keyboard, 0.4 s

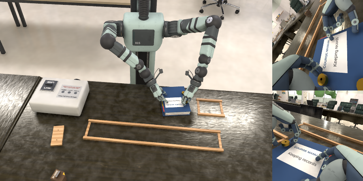R 183 1126 1064, 65 76 2, 5 -2 -100, 34, tips 17 9 105, 14 73 106, 5 37 61, -8 34 54. L 305 1118 1031, 0 100 0, 62 -1 78, 35, tips 13 -15 105, 20 -63 105, 5 -63 105, -8 -34 55. Base. Camera 1170, 0 71 71, 100 0 0

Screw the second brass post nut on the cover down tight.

R> z5 L> a1 r1 s2 q41 x22 thumb 0 -13 0 index 0 12 0 middle 0 11 1
